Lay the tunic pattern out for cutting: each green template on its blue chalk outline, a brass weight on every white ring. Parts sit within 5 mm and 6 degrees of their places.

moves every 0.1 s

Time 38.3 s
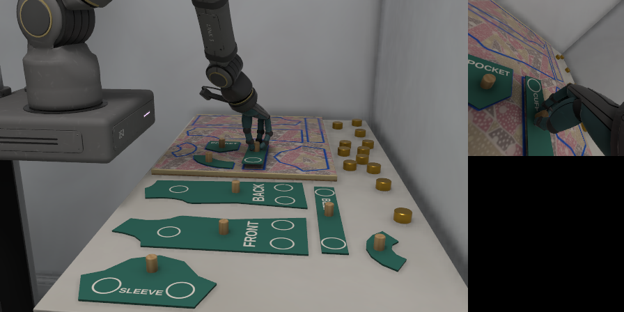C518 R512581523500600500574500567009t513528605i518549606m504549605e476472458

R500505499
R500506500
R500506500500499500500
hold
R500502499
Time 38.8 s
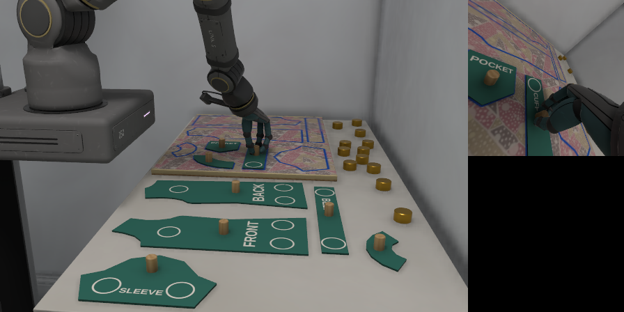C518 R512583523500600500572500569009t513528605i518549606m504549605e477475457

R500501499t501508498i499493498m500498499
R500500499t500503500i500498500m500499500
R500499499t500499500i500501500m500501500
Rt500499500i500501500m500502500
Rt500498500i500502500m500502500
Rt500498500i500502500m500503500
Rt500495499i500507499m500505500
Rt500495499m500506500
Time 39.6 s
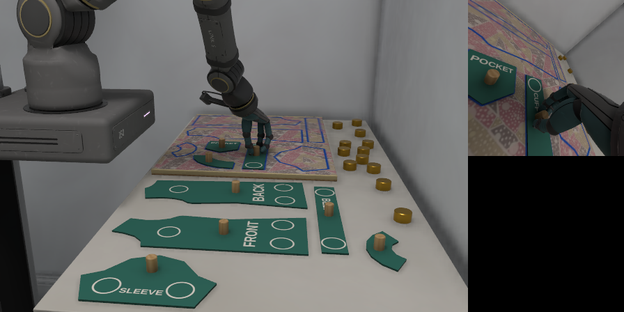C518 R512583523500600500572500569018t513524605i518555606m503554605e477475457

Ri499505499m500504500
hold
R500494500
R500485500
R501477498500501500500i500499500
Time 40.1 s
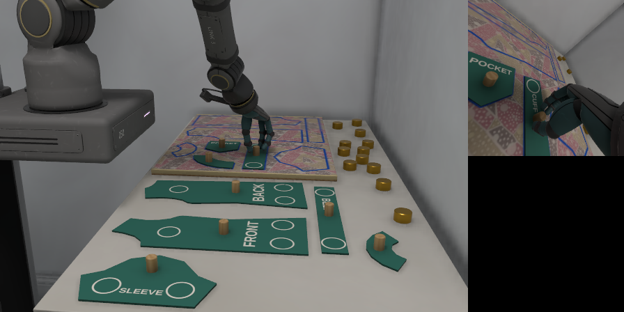C518 R512581523500600500572500569024t513521604i518558605m503557605e476474458

R502474494500502500500
R507477482500506500500
R513482466500512500500
R520488451500518500500
R524491439500523500500e483490476
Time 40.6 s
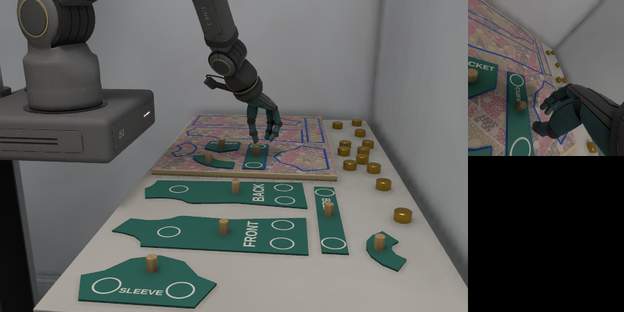C518 R516573513500600500581500559024t513521604i518557605m503557605e470465456

R527493432500525500500e484492476
R528494429500526500500e484493478
R528495428500527500500e486494483
R528496428500527500500e488496487
R529496428500527500500e491497490
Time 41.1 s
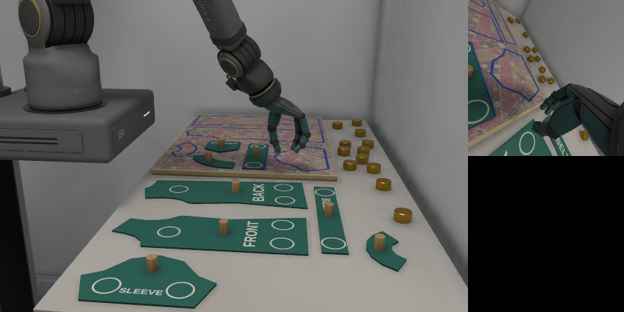C518 R527571485500600500597500526024t513521604i518557605m503557605e464463448

R529498428500527500500e495499493
R529498428499527500500e499501496
R529500428499527500500e503503499
R528501429499527500500e507505503
R528502429500526500500
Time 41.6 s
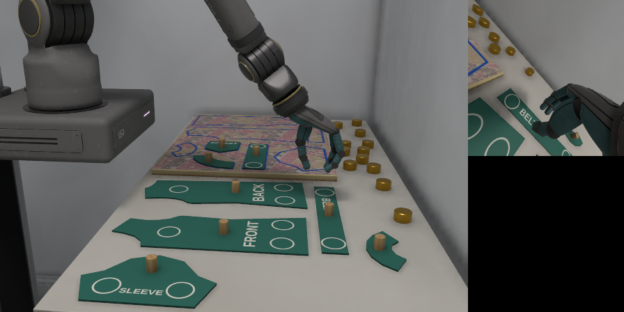C518 R538571456499600500599501489024t513521604i518557605m503557605e463463446

R528503429500526500500
R528504429499526500500
R530506429499527499500e524520515
R531509430499526499500e521529497
R528513436499524499500e515535480
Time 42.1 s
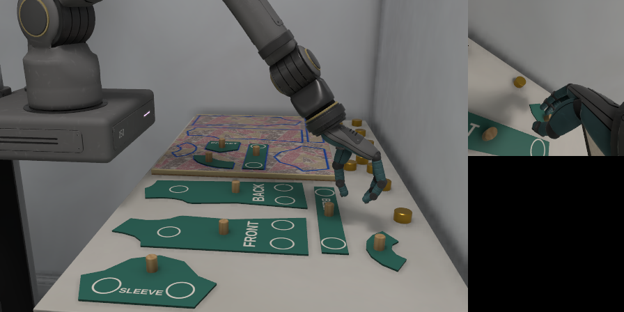C518 R549574428500600500589500455024t513521604i518557605m503557605e471469450

R522518445499520500500e513538476
R515518460500515500500
R508514476500509500500
R504508489
hold
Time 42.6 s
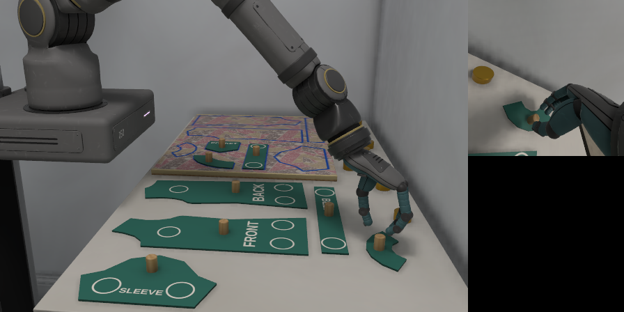C518 R554579416500600500581501441024t513521604i518557605m503557605e474480443

hold
hold
R500500500
hold
hold
R500500500
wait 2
R500505501
R500511501
